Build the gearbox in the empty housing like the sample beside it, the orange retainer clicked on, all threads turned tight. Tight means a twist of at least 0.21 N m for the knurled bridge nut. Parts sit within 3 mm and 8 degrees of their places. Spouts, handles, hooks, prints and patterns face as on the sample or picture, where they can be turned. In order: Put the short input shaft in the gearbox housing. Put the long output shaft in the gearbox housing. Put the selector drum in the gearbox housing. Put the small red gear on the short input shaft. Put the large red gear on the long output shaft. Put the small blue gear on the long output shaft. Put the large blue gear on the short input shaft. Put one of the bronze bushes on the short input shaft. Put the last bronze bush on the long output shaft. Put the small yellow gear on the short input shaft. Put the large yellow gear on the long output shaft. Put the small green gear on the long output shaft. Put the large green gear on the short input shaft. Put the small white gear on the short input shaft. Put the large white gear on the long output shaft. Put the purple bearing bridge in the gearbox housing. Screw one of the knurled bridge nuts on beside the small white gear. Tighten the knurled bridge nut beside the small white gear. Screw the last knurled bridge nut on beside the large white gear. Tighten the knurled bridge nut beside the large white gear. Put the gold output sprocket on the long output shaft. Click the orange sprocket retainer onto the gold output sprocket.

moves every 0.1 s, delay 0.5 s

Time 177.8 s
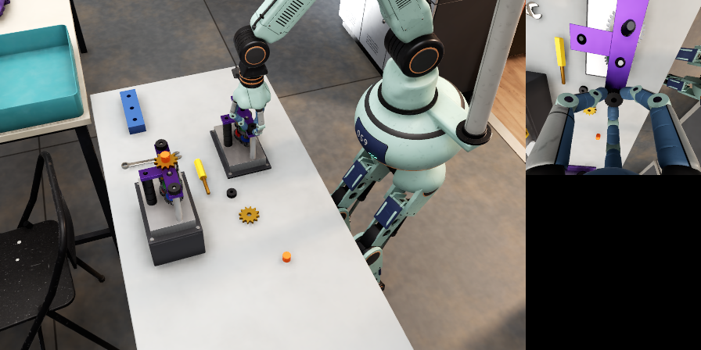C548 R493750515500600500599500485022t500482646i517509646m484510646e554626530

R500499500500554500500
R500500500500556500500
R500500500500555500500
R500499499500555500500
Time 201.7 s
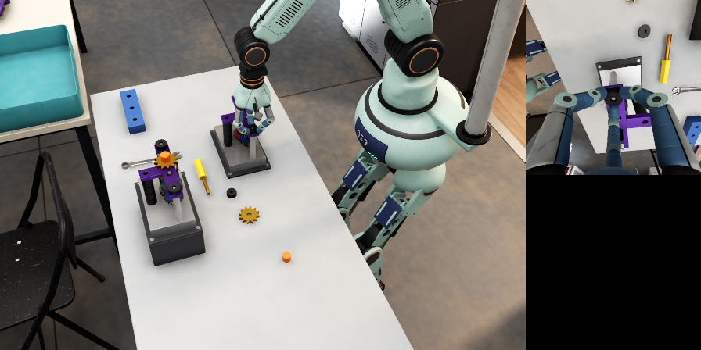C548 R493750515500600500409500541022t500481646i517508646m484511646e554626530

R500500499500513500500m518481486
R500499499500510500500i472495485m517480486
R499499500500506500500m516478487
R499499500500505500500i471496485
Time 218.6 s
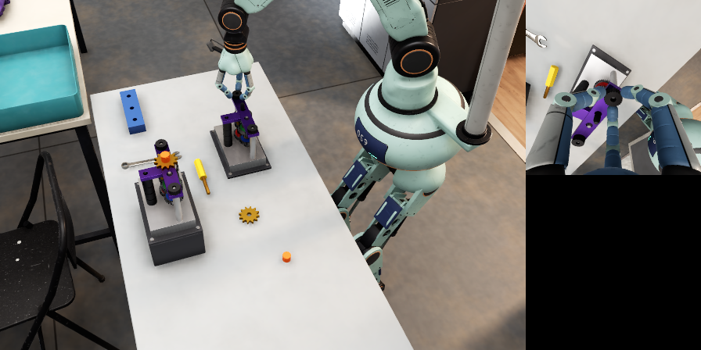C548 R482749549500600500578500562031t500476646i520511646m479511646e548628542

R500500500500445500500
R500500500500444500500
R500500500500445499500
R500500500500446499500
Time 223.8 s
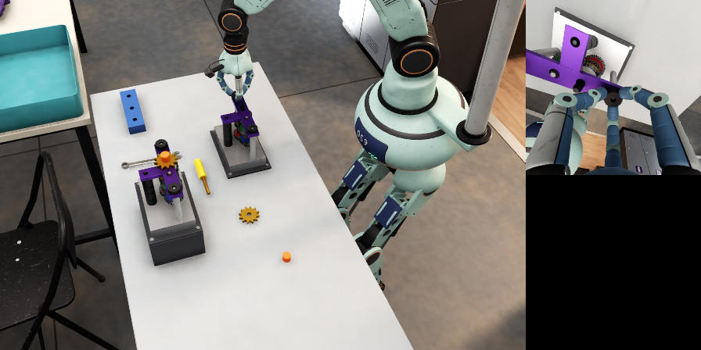C548 R482750549500600500502500600022t500481646i517509645m483509646e547629542

R500500500500551500500t500510496i489494495m511492494
R500499500501533500500t500503499i496498499m504497499
R500498500501509500500t500499500i501500500m499500500
R500498500500479500500t500497500i503502500m497501500
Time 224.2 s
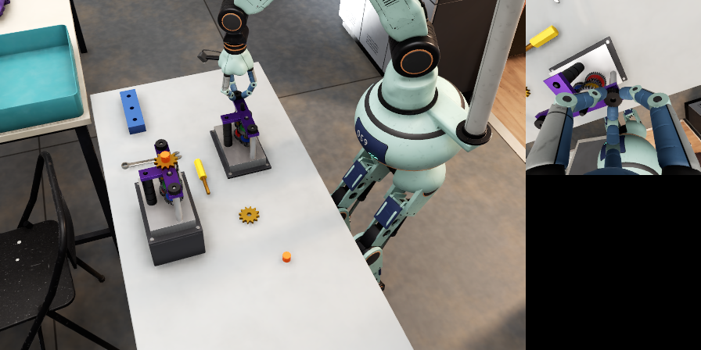C548 R482750549500600500575500566022t500481646i516509645m483509646e547629542

R500499500500456500500t500496499i504502499m497502499
R500500500500446500500t500497500
R500500500500446500500t500498500i501501500
R500500500500446500500t500499500i501501500m498502500
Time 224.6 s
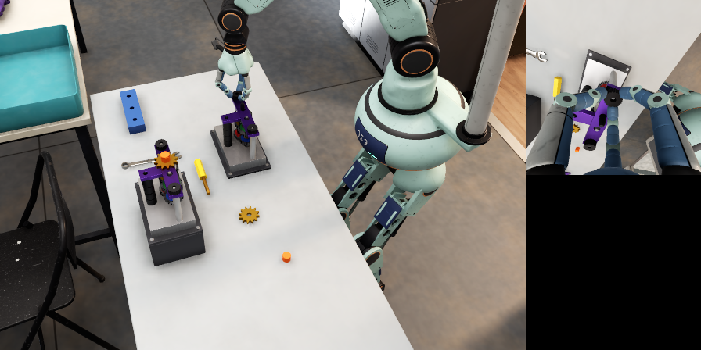C548 R482750549500600500599500514023t500480646i517509646m482509647e547628542

R500500500500445500500t500499500i501501501
R500500500500445500500t500498501i501501501
R500500500500444500500i501501501
R500500500500445500500
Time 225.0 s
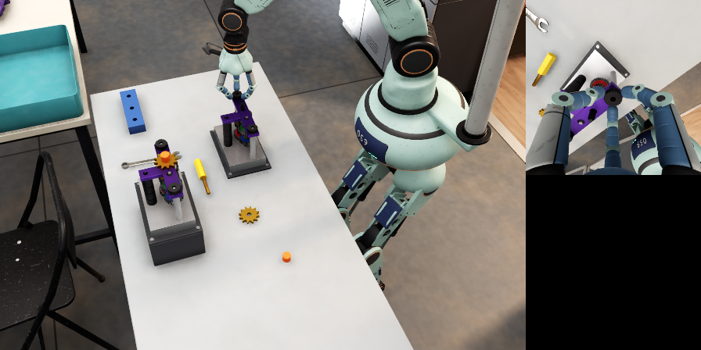C548 R482749549500600500572500570031t500477646i520511645m480511646e547628542

R500500500500446500500
R500500500500446500500
R500500500500446500500
R500500501500446500500
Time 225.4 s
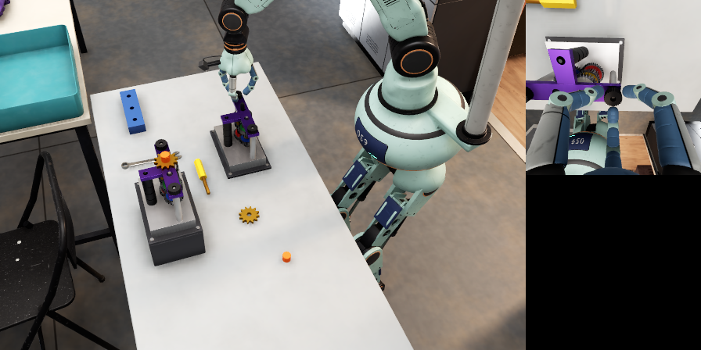C548 R482749549500600500497500600034t500475646i522512646m478512646e548628542

R500500501500445500500
R500500500500445500500
R500500500501444500500
R500500500501444500500
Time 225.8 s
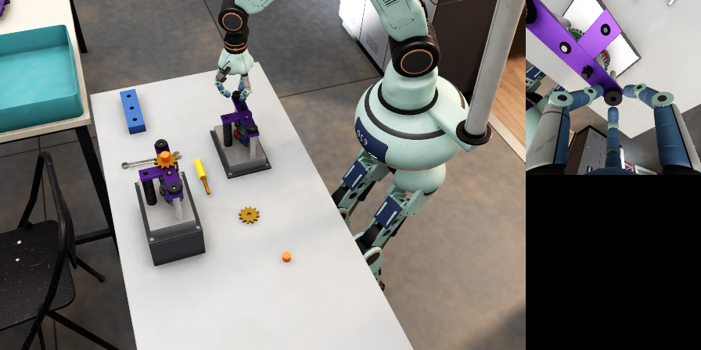C548 R482749549500600500419500558035t500474647i522512647m478512646e548628542

R500500500500446500500
R500500500500446500500
R500500500500445500500
R500500500501445500500
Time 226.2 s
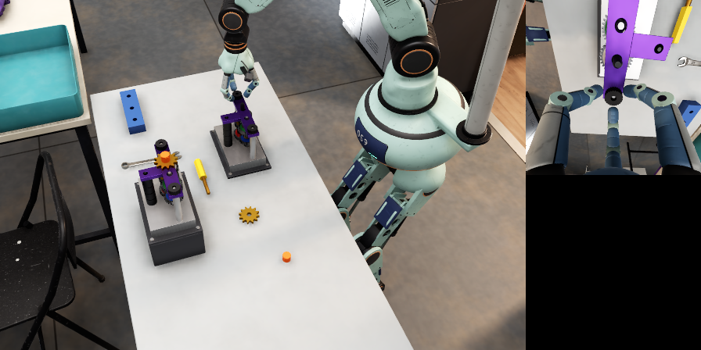C548 R482749549500600500400500490035t500474647i522512647m478512646e548628542

R500500500501446500500
R500500499500446500500
R500500500500445500500
R500500500500445500500
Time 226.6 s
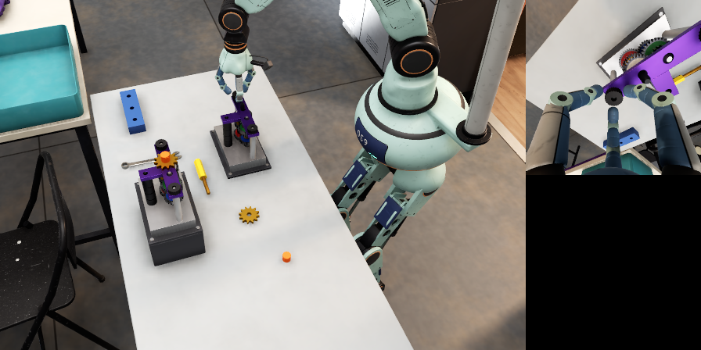C548 R482749549500600500440499420035t500474647i522512647m478512646e548628542

R500500500500445500500t500506499i496498500m504498500
R500501500501444500500
R500501500501448500500t500506500i496498500
R500501500500467500500t500505500i496498500m504498500
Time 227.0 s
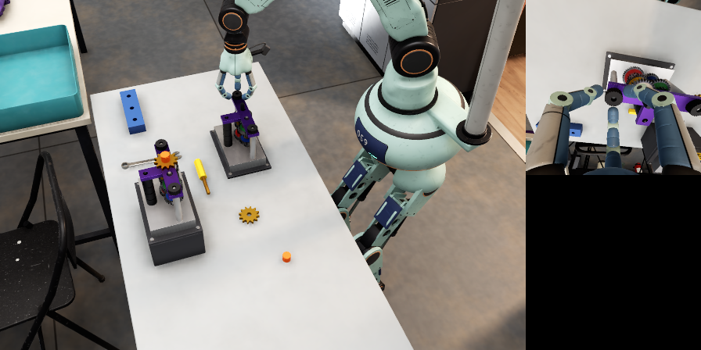C548 R482749549500600500517500401035t500474647i522512647m478512646e548628542

Rt500499500i496498500m504498500
Ri498499500m500501500
Rt500506498i494496497m506497497
R500500500500504500500t500512496i488493494m512494494
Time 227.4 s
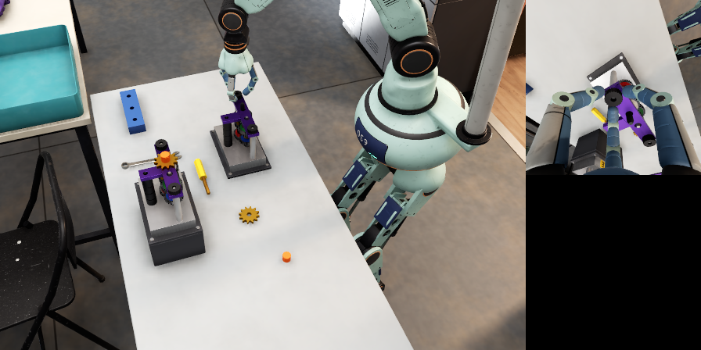C548 R482749549500600500583500445028t500479646i519511647m480511646e547628542

R499500500500523500500t500511496
R500500500500543500500i489494494
R500500500500553500500m510493495
R500500500500555500500t500510496i487493493m512492494
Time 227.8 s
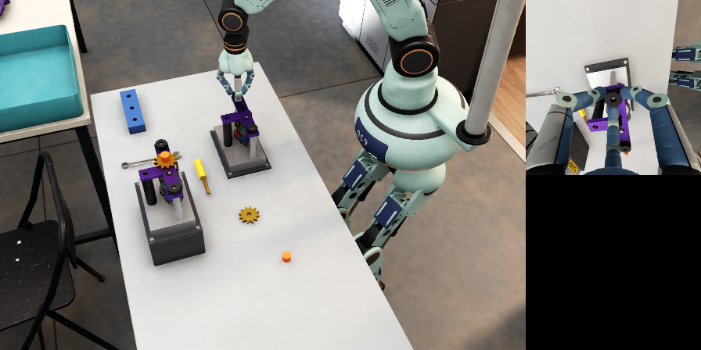C548 R482750549500600500592500462026t500479647i517510647m481510647e547628542

R500500500500554500500t500511495i485492492m513491493
R500500500500554500500t500512494i483491491m515490492
R500500500500555500500
R499500500500555500500
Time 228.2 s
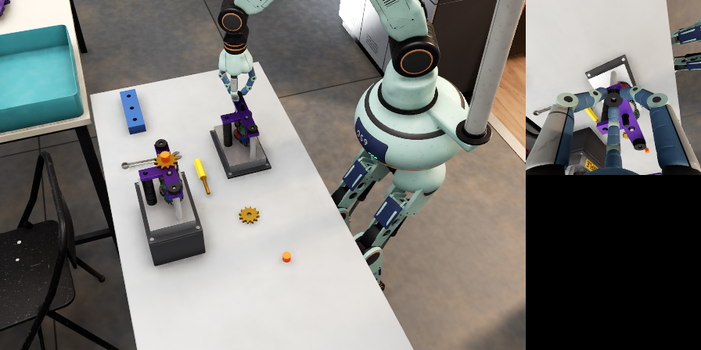C548 R482750549500600500568500426022t500482646i516510646m483511646e547629542

R499500500500555500500
R499500500500554500500
R499500500499554500500
R499500500500556501500
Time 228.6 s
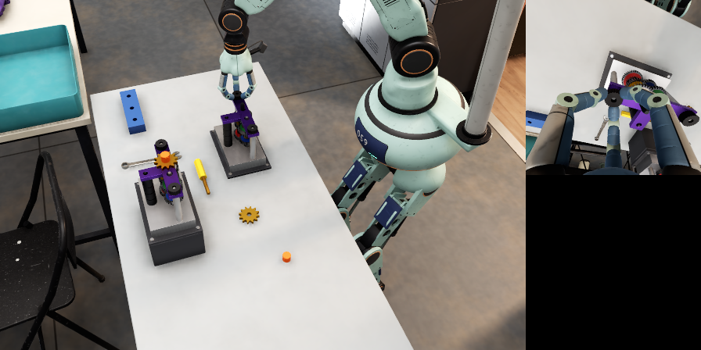C548 R482750549500600500482500402022t500482646i516510646m483510646e547629542

R499500501500556500500
R499500501500555500500
R499500501500555500500
R500500500500555501500t500513494i483493491m513491493
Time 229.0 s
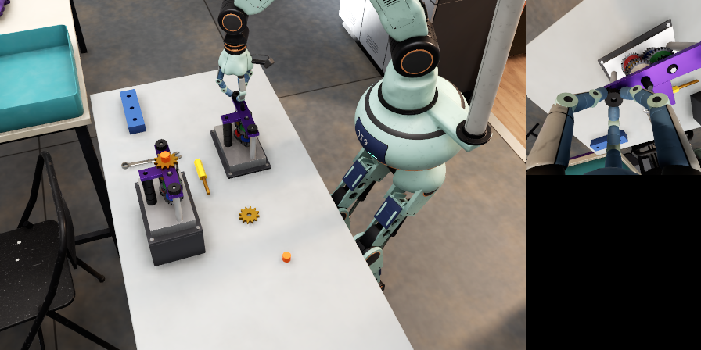C548 R482750549500600500422500437022t500482646i517509646m484510646e547629542

R500500501500555501500
R500500501500555500500
R500500501500555500500
R500500501500555500500
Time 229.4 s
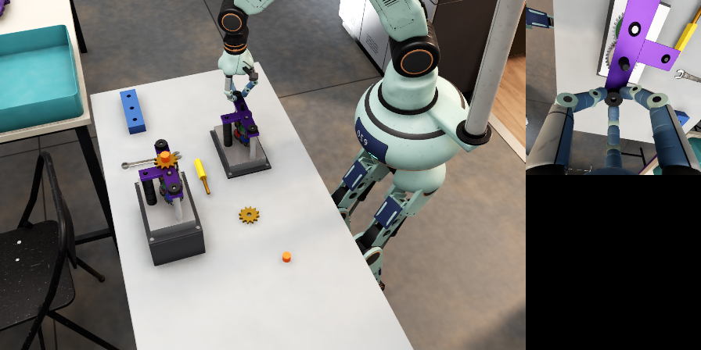C548 R482750549500600500401500515022t500481646i517509646m484510646e547629542

R500500501500555500500
R500500501500555500500
R500500501500555500500
R500500501500555500500i484493492m515492492
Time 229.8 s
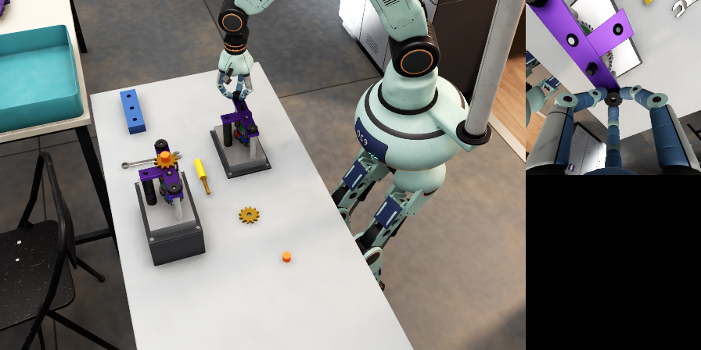C548 R482750549500600500443500582022t500481646i516509646m483509646e547629542

R500500501500555500500
R500500500500555500500
R501500500500555500500
R501500500500551500500t500510495i488494494m512494494
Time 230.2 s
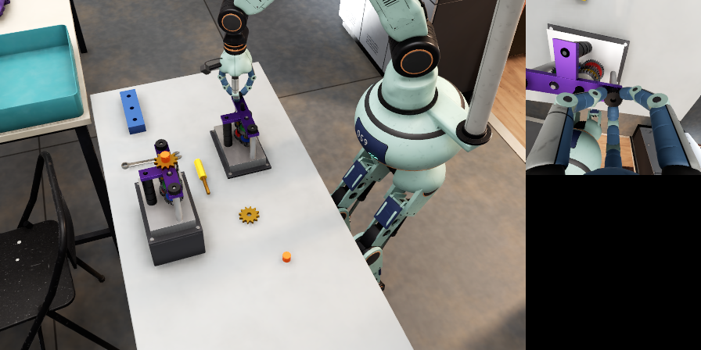C548 R482750549500600500522500598022t500481646i516509646m483509646e547629542

R500499500500532500500t500503498i496498498m504498498
R500499500500507500500t500499500i501501500m499500500
R500499500501479500500t500497500i502502500m497501500
R500499500501457500500t500495500i504502500m496502500
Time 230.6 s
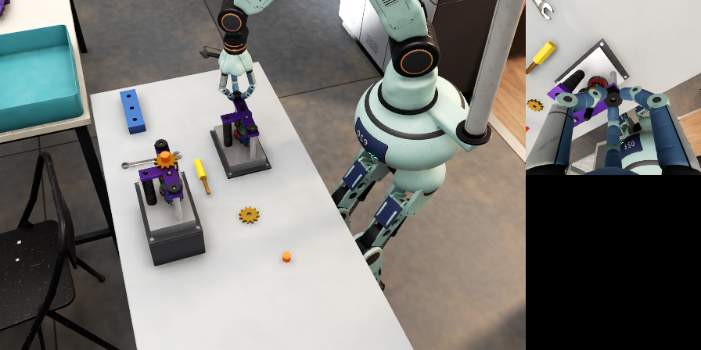C548 R482750549500600500587500550022t500482646i516510646m483510646e547629542

R500499500500447500500
R500500500500445500500i503501500
R500500500500446500500t500498500i502501500
R500500500500445500500
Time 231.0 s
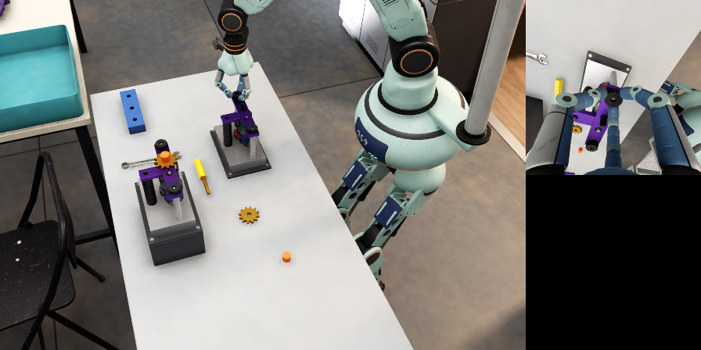C548 R482750549500600500598500520025t500480646i517511646m482510646e547629542

R500500500500446500500
R500500500500445500500i501500500
R500500500500445500500
R500500500500445500500
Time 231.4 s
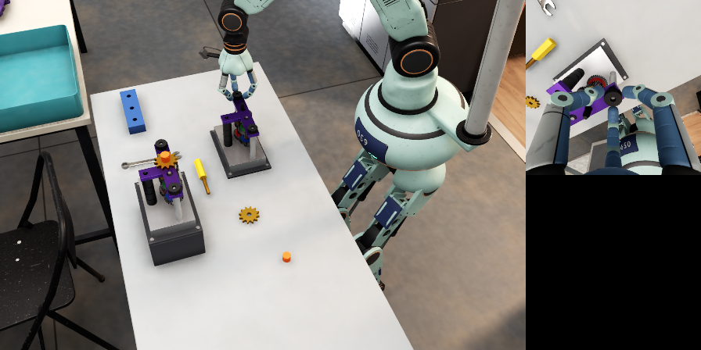C548 R482750549500600500556500583033t500476646i520512646m478512646e547629542

R500500500500445500500
R500500500500446500500
R500500500500445500500
R500500500500445500500
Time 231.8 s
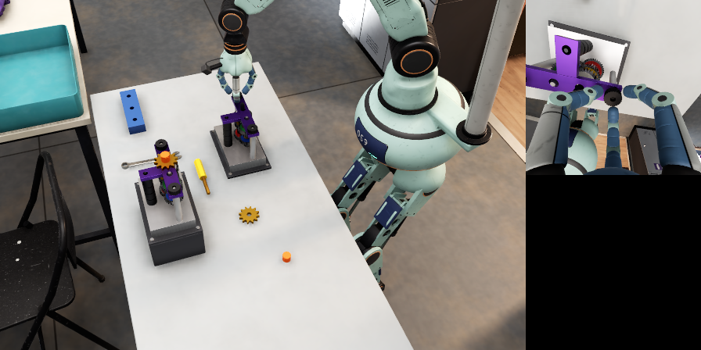C548 R482750549500600500477500597034t500475646i522513646m478512646e547628542

R500500500500444500500
R500500500501445500500
R500500500501445500500
R500500500500445500500
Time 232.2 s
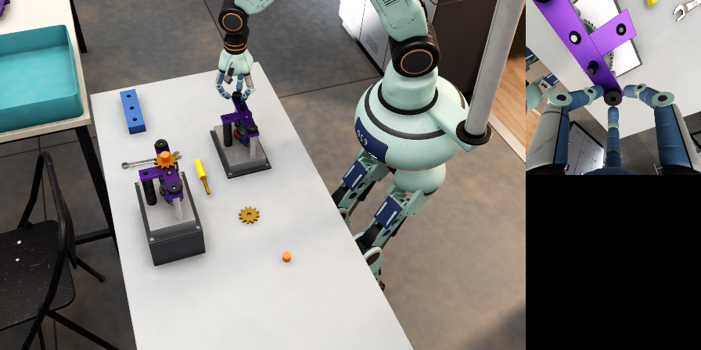C548 R482750549500600500413500550035t500475646i522513646m478512646e547628542

R500500500500445499500
R500500500500445500500
R500500500500446500500
R500500500501446500500
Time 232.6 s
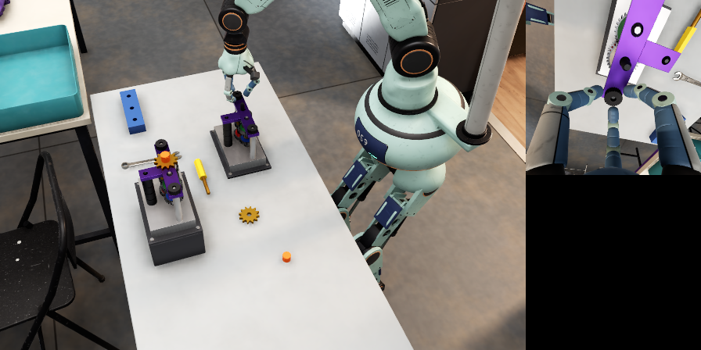C548 R482750549500600500405500470035t500475646i522513646m478512646e547628542

R500500500501445500500
R500500500500445500500
R500500500500445500500
R500500500500444500500t500504500i496498500m504498500
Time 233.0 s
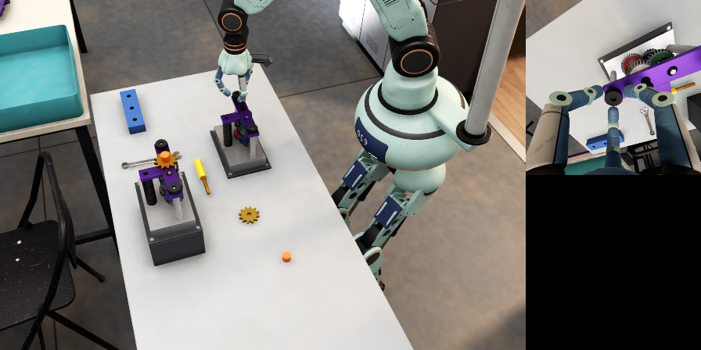C548 R482750549500600499457499410035t500475646i522513646m478512646e547629542

R500501500500445500500
R500501500500449500500
R500501500500469500500t500504500i496498500m504498500
R500500500500489500500t500504500i496498500m500501500
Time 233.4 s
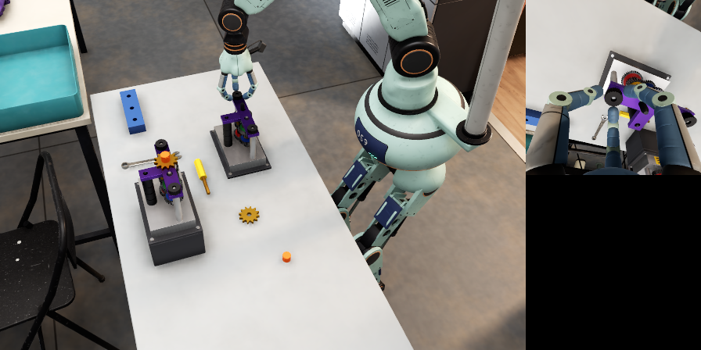C548 R482750549500600500547500412035t500475646i522513646m478512646e547629542

Ri496497500m500501500
Rt500501499i497498498m504498498
R500500500500505500500t500505497i492495495m510494496
R500501500500523500500t500507496i490494494m511493495
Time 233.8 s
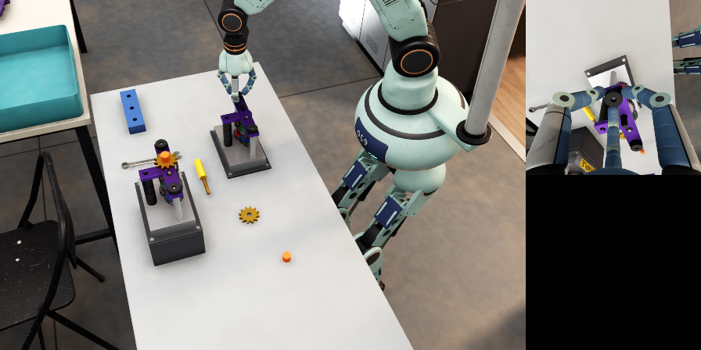C548 R482750549500600500591500458027t500478646i519511646m481511646e547629542

R500500500500543500500t500508496i489493494m511493495
R500500500500553500500t500508497
R500500500500555500500t500509496i487493494m512493494
R500500500500555500500t500510496i486492493m513492493
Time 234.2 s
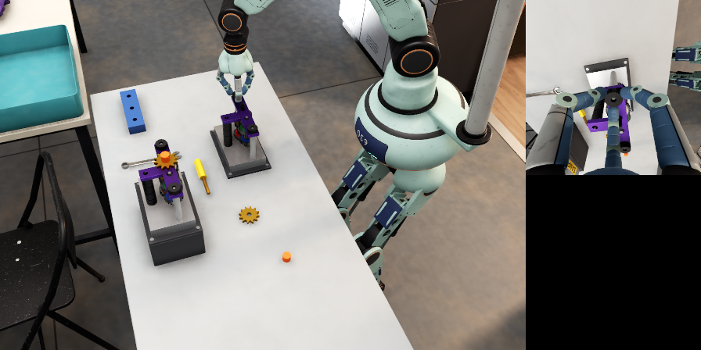C548 R482750549500600500592500462025t500480646i517510647m482511646e547629542

R500500501500554500500t500511495i484491492m514491492
R500500501500556500500
R500500500500555500500
R500500500500555500500
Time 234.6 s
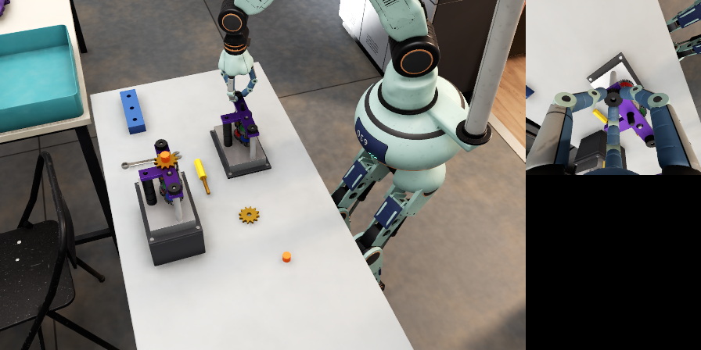C548 R482750549500600500551500414023t500481646i517509646m483510646e547629542

R500500501500554500500
R500500501500555500500
R500500500500555500500
R500500500500554500500
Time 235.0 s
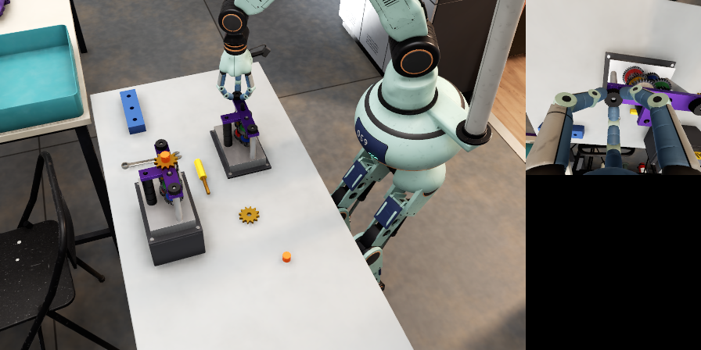C548 R482750549500600500472500404022t500481645i517509646m484510646e547629542

R500500501500554500500
R500500501500555500500
R500500501500555500500
R500500501500556500500
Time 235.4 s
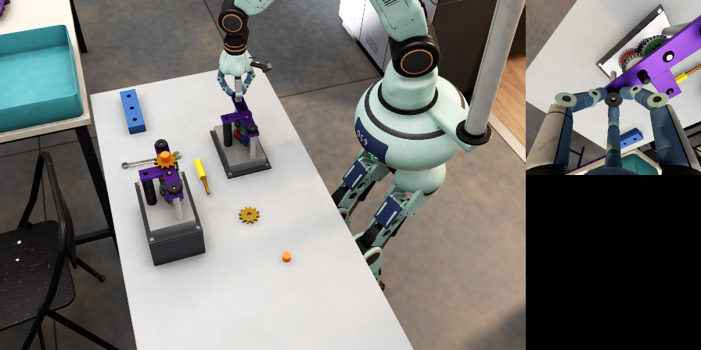C548 R482750549500600500406500465022t500481645i517509646m484510646e547629542

R500500500500555501500
R500500500500555501500
R500500500500555500500
R500500501500555500500
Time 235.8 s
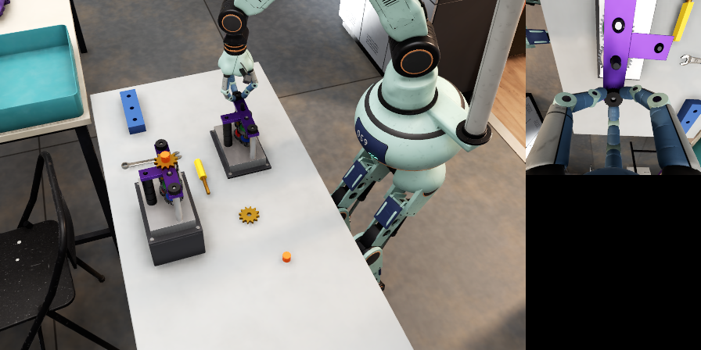C548 R482750549500600500410500544022t500481646i517509646m484510646e547629542

R500500500500555500500
R500500500500555500500
R500500500500555500500
R500500500500555500500t500512495m513491494
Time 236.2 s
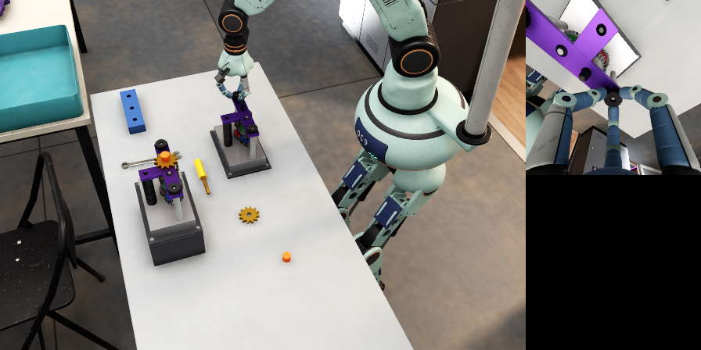C548 R482750549500600500462500592022t500481646i517509646m484510646e547629542

R500500500500556500500
R500500500500555500500
R500500500500551500500t500509496i489494494m511493495
R500499500500532500500t500503499i496498498m504498498
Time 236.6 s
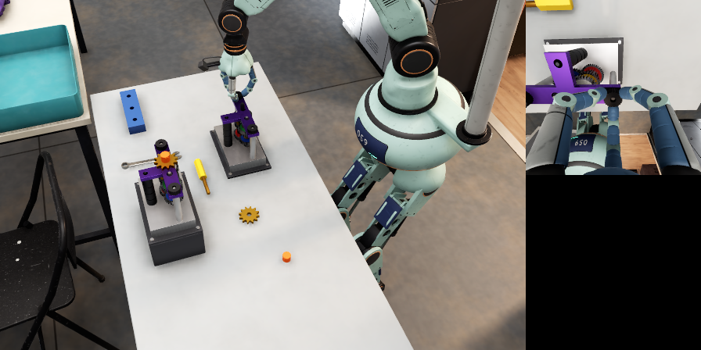C548 R482750549500600500541500591022t500481646i516509646m484509646e547629542

R500497500500508500500t500499500i501500500m499501500
R500498500500479500500t500497500i503501500m497502500
R500498500500457500500t500496500i503502500m497502500
R500499500500447500500
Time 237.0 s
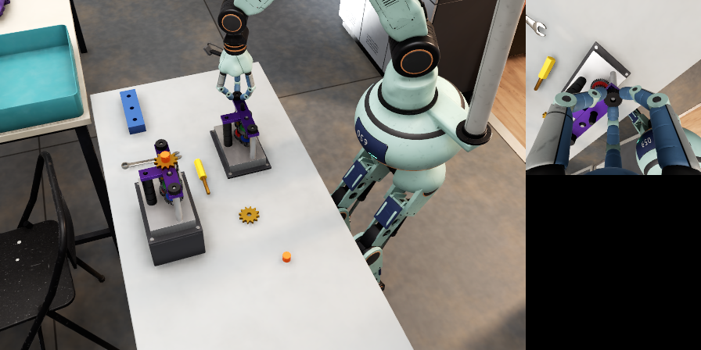C548 R482750549500600500595500532022t500481646i516509646m483509646e547629542

R500500500500445500500t500499500i503501500m498501500
R500500500500446500500t500499500i502501500m498501500
R500500500500445500500t500499500i502501500
R500500500500446500500
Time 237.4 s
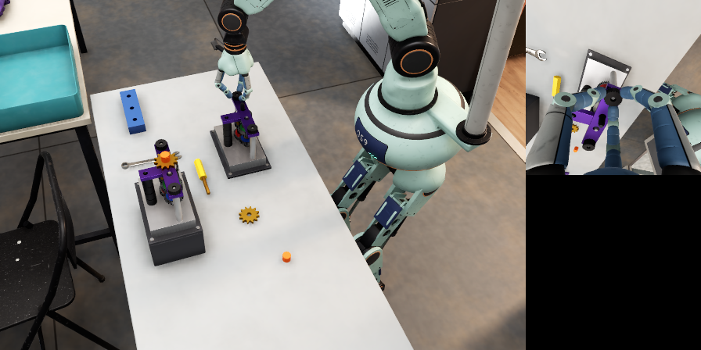C548 R482750549500600500594500535027t500478646i518510646m481511646e547629542

R500500500500446500500t500499500i501501500
R500500500500444500500
R500500500500446500500
R500500500500445500500
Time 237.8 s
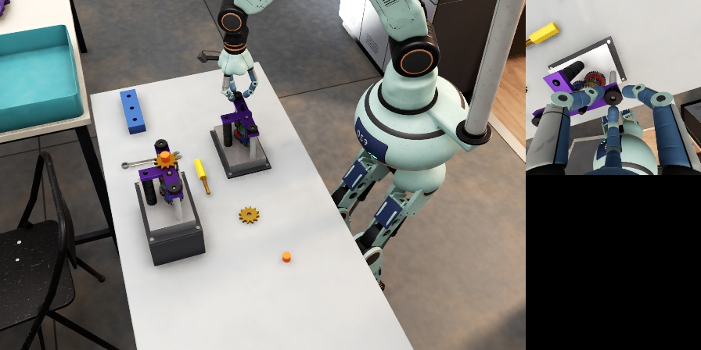C548 R482749549500600500538500593032t500476646i521512646m479512646e547629542

R500500500500445500500
R500500500500445500500
R500500500500446500500
R500500500500445500500
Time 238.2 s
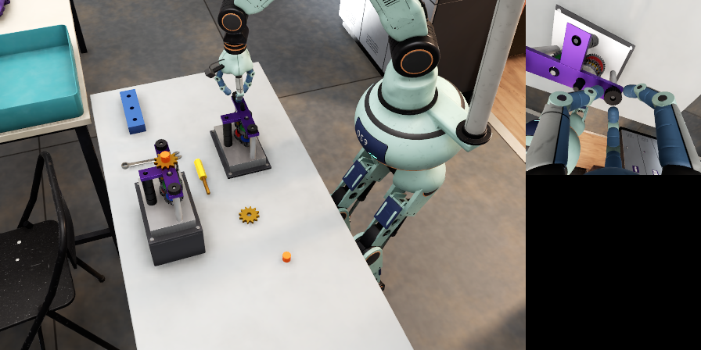C548 R482750549500600500458500591035t500475646i522512646m478512647e547629542

R500500500500446500500
R500500500500445500500
R500500500500444500500
R500500500500445500500
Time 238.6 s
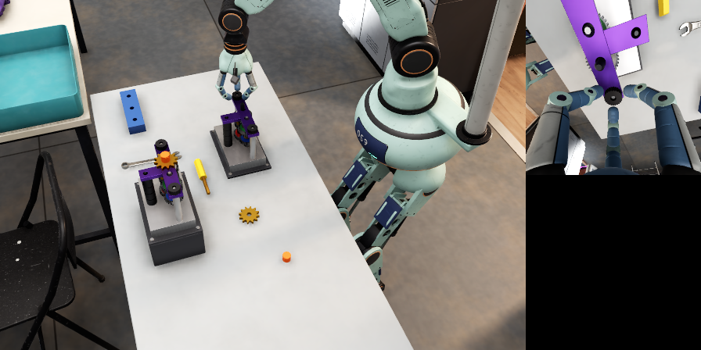C548 R482750549500600500405500531035t500475646i522513646m478512647e547628542

R500500500501446500500
R500500500501444500500
R500500500500446500500
R500500500500446500500
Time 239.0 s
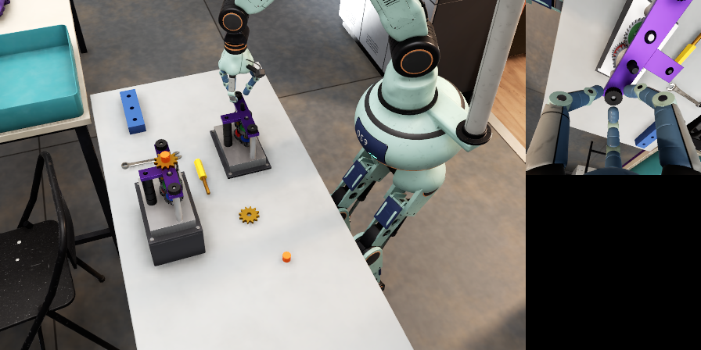C548 R482750549500600500413499451035t500475646i522513646m478512647e547628542

R500500500500445500500
R500500500501444500500
R500500500501445500500t500504500i496498500m504498500
R500501500500445500500
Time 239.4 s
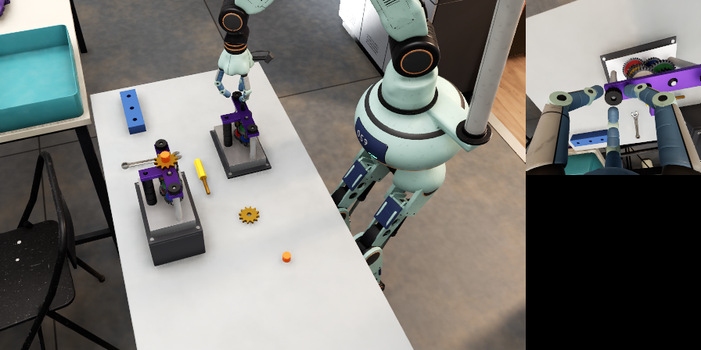C548 R482749549500600500476500403035t500475646i522513646m478512647e547628542

R500501500500449500500m504498500
R500501500500469500500t500504500i496498500m504498500
R500501500500488500500i496498500m501500500
R500500500500498500500t500501501
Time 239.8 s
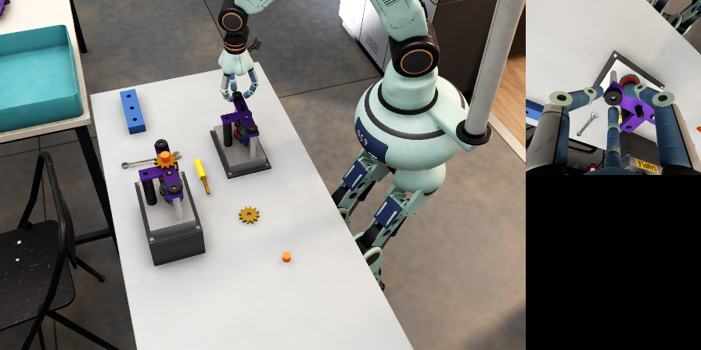C548 R482750549500600500555500416035t500475646i522513646m478512647e547628542

Rt500502499i497498498m505497498
R500500500500504500500t500506497i492495496m511494495
R500501500500521500500t500510495i488493493m514492493
R500500500500539500500t500509496
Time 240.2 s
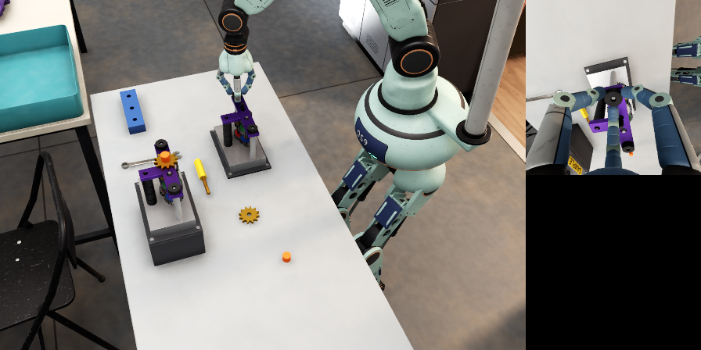C548 R482750549500600500592500461025t500480646i518510647m482510647e547629542

R500500500500548500500
R500500500500551500500t500509496i487494494m513492493
R500500500500551500500t500511495i486493493m515491492
R500500501500550500500t500512495i484492492m516490491
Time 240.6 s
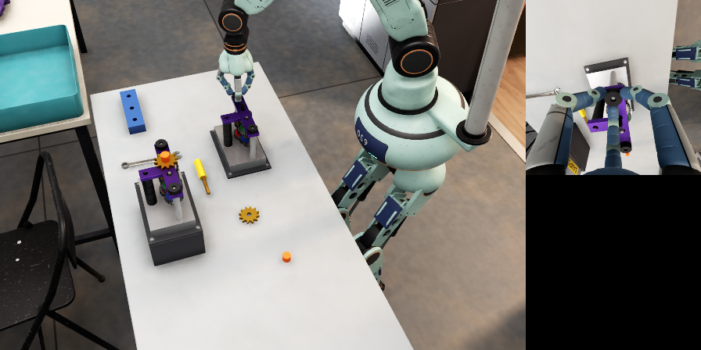C548 R482750549500600500590500456023t500480646i517509646m483510646e547629542

R500500501500550500500t500512494i484491491
R500500500500550500500m517489490
R500500500500550500500
R500500500500549500500
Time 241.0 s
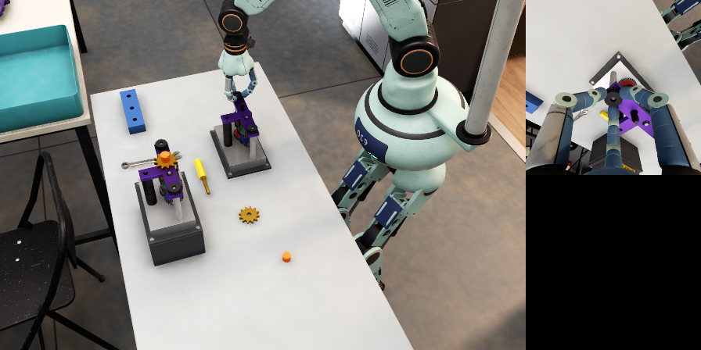C548 R482750549500600500539500408022t500481646i517509646m483510646e547629542

R500500500500546500500
R500500500499542500500
R500500500499540500500
R500500501500539500500
